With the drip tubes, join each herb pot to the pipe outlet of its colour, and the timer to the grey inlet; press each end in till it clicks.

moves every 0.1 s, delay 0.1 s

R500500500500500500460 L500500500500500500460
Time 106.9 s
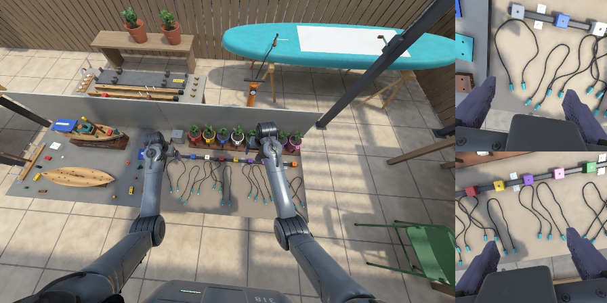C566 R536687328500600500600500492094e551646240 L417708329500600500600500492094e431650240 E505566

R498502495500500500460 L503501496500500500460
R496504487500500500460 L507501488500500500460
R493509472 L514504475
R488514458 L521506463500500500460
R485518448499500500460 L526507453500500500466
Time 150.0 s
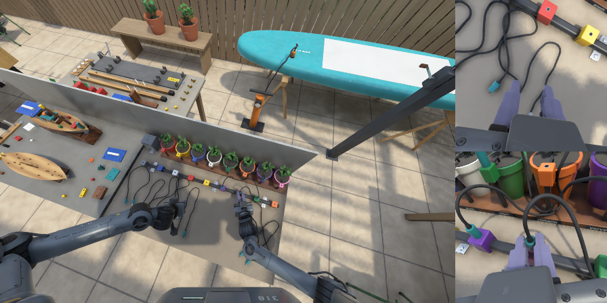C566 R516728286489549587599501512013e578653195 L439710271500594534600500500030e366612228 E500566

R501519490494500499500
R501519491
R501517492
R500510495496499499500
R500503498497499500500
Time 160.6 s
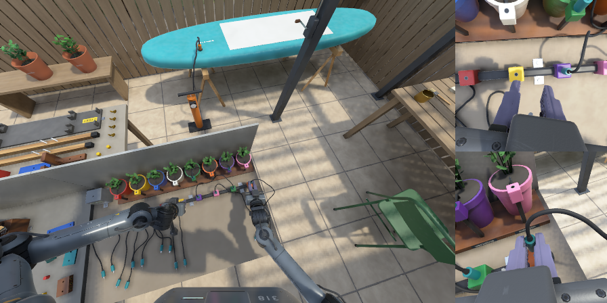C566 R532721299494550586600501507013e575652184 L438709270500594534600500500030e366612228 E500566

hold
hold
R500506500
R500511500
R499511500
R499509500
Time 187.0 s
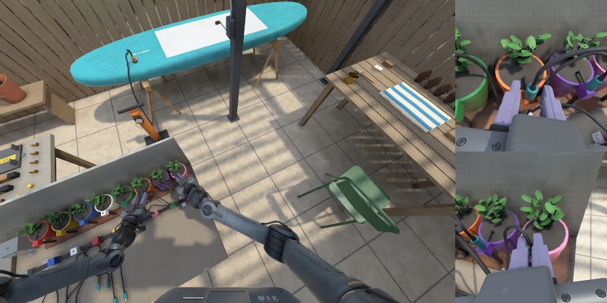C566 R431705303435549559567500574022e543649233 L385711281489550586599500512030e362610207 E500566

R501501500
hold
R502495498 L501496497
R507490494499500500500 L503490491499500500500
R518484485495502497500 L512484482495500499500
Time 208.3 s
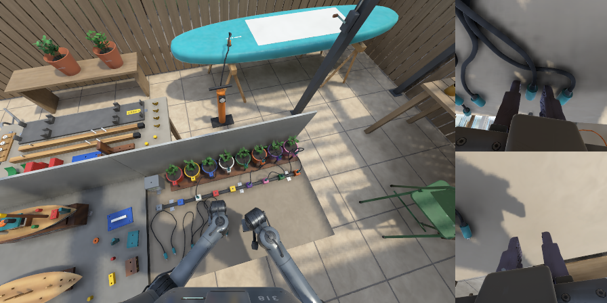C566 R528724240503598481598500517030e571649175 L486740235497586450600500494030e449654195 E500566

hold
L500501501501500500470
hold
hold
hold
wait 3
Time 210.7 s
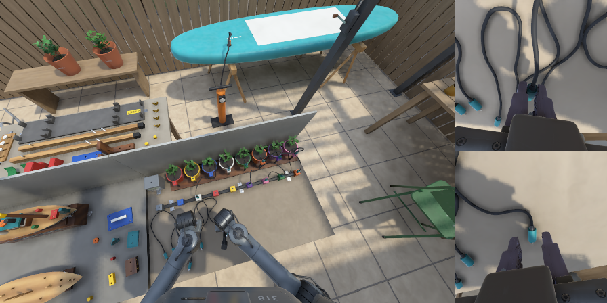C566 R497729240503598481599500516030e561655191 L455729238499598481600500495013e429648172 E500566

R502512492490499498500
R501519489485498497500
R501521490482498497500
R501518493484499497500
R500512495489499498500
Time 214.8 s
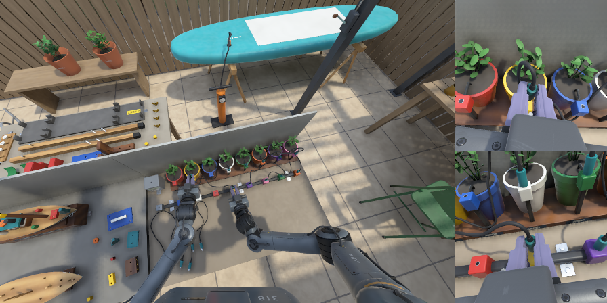C566 R506720292478550584597500526013e586648231 L450702303489550586599500513013e425650177 E500566

hold
R500503500 L499503500
R500509500 L499509500
R500511500 L500512500
R500510500 L500511500
R500508500 L500508501
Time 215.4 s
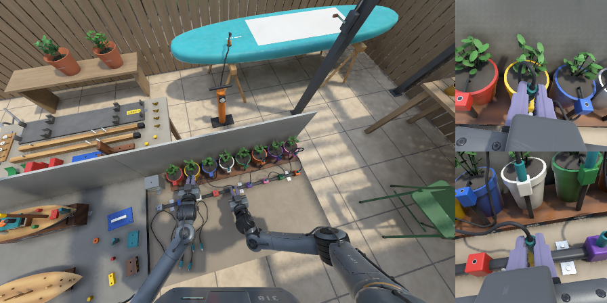C566 R506724292478550584597500526013e584649230 L450706303489550586599500513013e425650178 E500566

R500506500 L500506500
R500505500 L500505500
R500505500 L500505500
R500506498 L500506498499500500500
R501509496498500500500 L500509496498500500500
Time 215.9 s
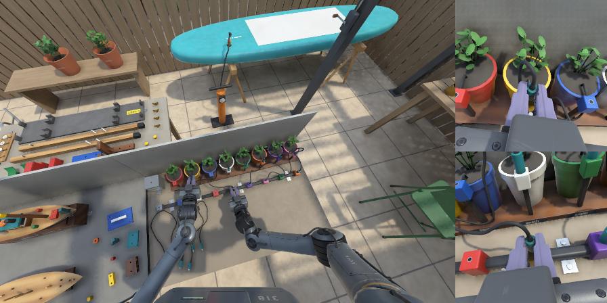C566 R506727292478549584597500526013e582649229 L450709303489549586599500513013e425651179 E500566

R502512494497500499500 L500513493497500500500
R502514492 L500516491496500500500
R503517490495499498500 L500519489495500500500
R504517488 L501522487494500500500
R504519488 L501523487
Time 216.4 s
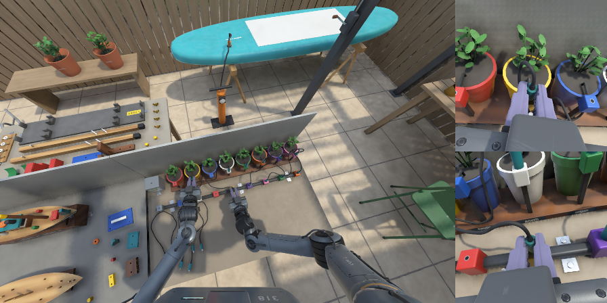C566 R506729292477549584597501526013e581650227 L450710303488548587599499513013e426651178 E500566

R503519490 L500521489
R501501494499500500500 L501502494499500500500
hold
hold
hold
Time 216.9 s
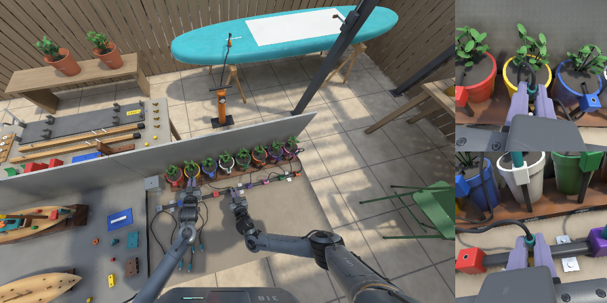C566 R506729292477548585597501525013e581650228 L450710303488547587599500513013e426651178 E500566

hold
R501500494500500500517 L501502495500500499510
L501502494500500499509
L501502495499500500500
hold
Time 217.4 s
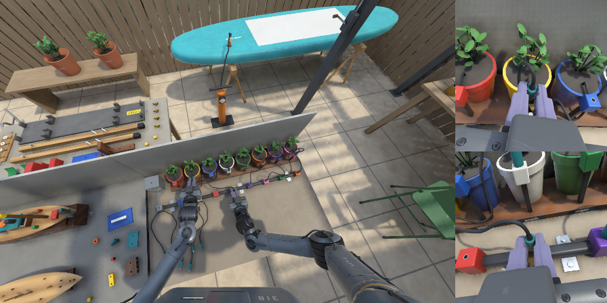C566 R506729292477548585597501525014e581650227 L450710303489547587599500513013e426651179 E500566

hold
hold
hold
L499496499498500500500
L499488501497500499500
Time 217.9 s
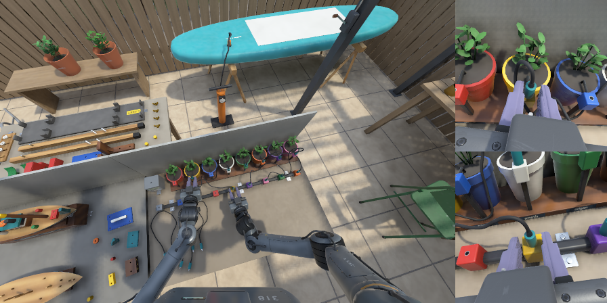C566 R506729290477548585597501525030e581650227 L450710302489548587599500513022e426651178 E500566

L499483503497500499500
R500500501 L499483505
L499489504
L500496502
hold
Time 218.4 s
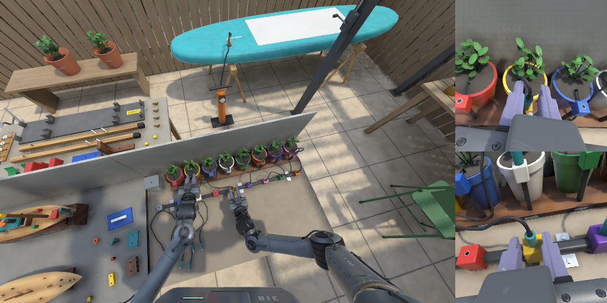C566 R506729291477548585597501525030e581650227 L450703304489551586599499513022e425650178 E500566

L500499500500500500487
hold
hold
hold
hold
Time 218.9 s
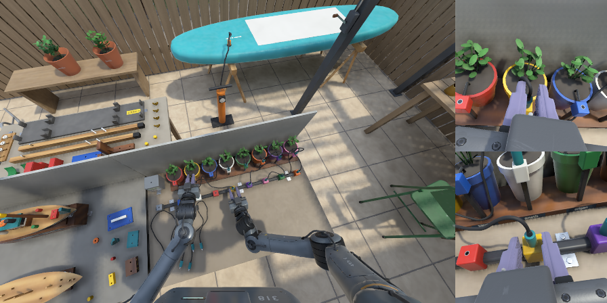C566 R506729291477548585597501525030e581650227 L450702304489551586599499513008e425650178 E500566

hold
hold
L501505499
L501511497499500500500
L501513496498500500500
L500513495498500500500
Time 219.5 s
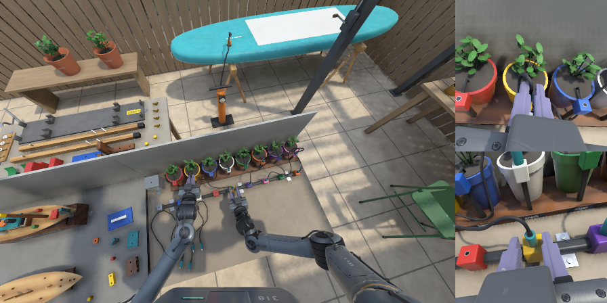C566 R506729291477548585597501525030e581650227 L450705303489551585599499513007e426650178 E500566

L501517493496500500500
L501520492
L500512498
L500508501
L499499505500500500500
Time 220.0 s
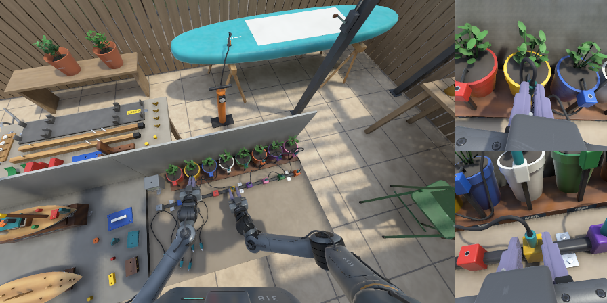C566 R506729290477548585597501525030e581650227 L450709301489553584599500513008e426650178 E500566

L499490509502500500500
L498487510503500500500
L499492507
hold
hold
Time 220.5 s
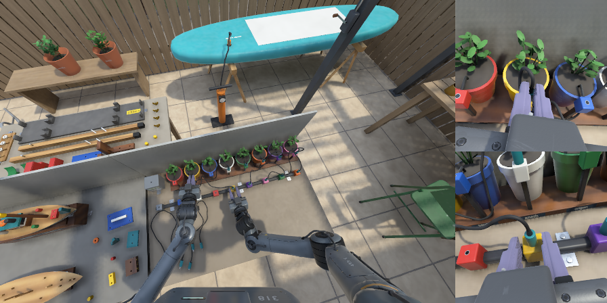C566 R506729290477548584597501525030e581650227 L450706303489551585599499513008e426650178 E500566

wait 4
R499500502
hold
hold
hold
L500499498501500500518
L501500494
L501501494
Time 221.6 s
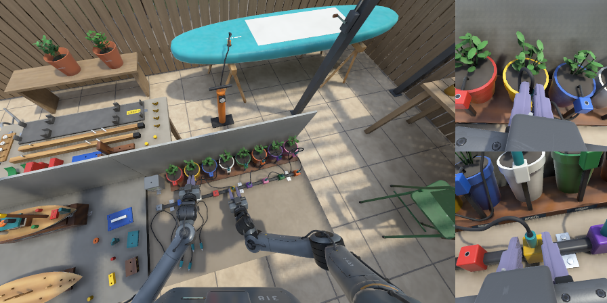C566 R506729291477548585597501525030e581650227 L450706302489550586599499513007e426650177 E500566

R500500499
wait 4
L500500500500500500493
hold
hold
hold
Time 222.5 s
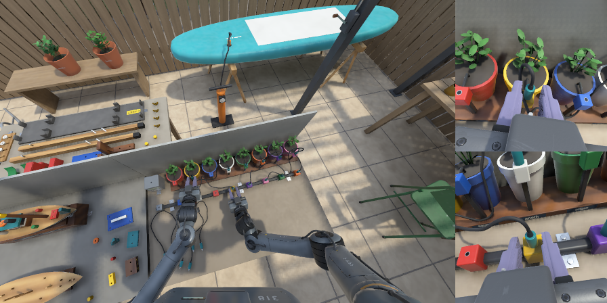C566 R506729291477548585597501525030e581650227 L450706301489550586599499513026e426650177 E500566

hold
hold
L500502502498500500500
L499504506494500500500
L499505509492500500500
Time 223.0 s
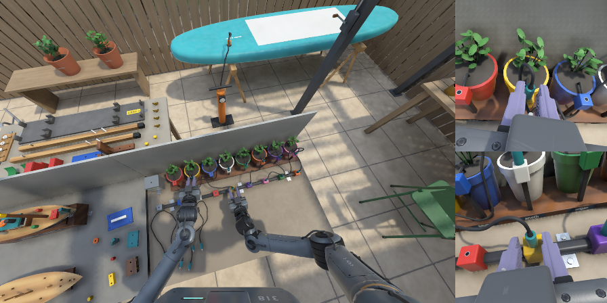C566 R506729291477548585597501525030e581650227 L450707302489552585599500513019e426650178 E500566

L499506508492500500500
L499507504494500500500
hold
L500501500499500500500
L500500500499500500481
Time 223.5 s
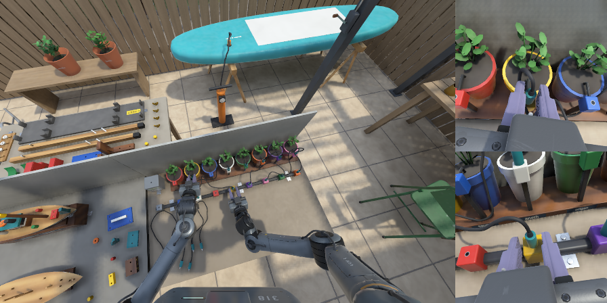C566 R506729291477548585597501525030e581650227 L450709305489560579599501513019e427652181 E500566

L500500500
hold
hold
hold
hold
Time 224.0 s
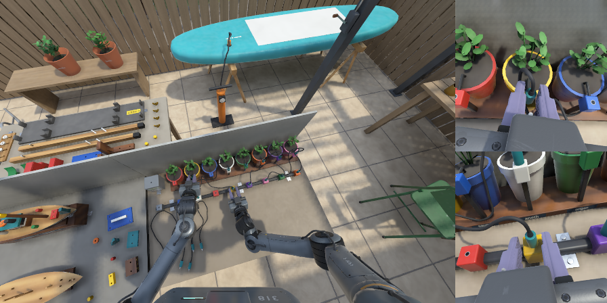C566 R506729291477548585597501525030e581650227 L450709305489561578599501513013e427652181 E500566

hold
hold
L500501498507500501500
L500501496513500501500
L500504495
L501507495500500499500
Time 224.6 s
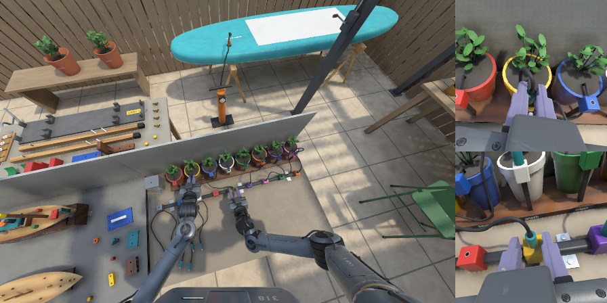C566 R506729291477548585597501525030e581650227 L450709304488550586599501513013e427651179 E500566

L501510494497500499500
L501513492496500500500
L501517491495500500500
L501519490
L501520491
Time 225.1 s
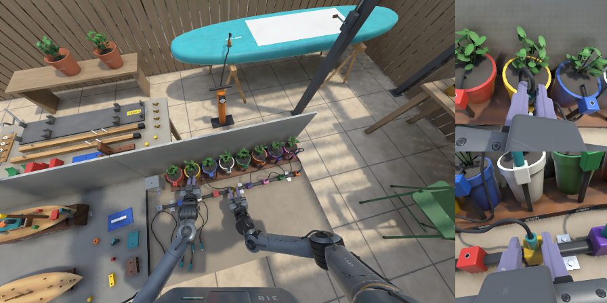C566 R506729291477548585597501525030e581650227 L450709304488549586599500514013e427651179 E500566

L501518492495501500500
L501511496496501500500
L500503499497500500500
L500502499
hold
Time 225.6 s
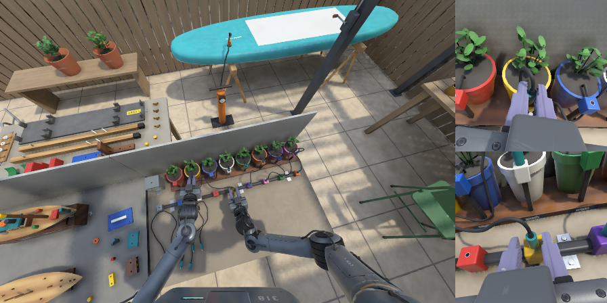C566 R506729291477548585597501525030e581650227 L450709304489550586599500513013e427651179 E500566

hold
L500501499
L500501499500500500517
hold
hold
L500501499499500500500
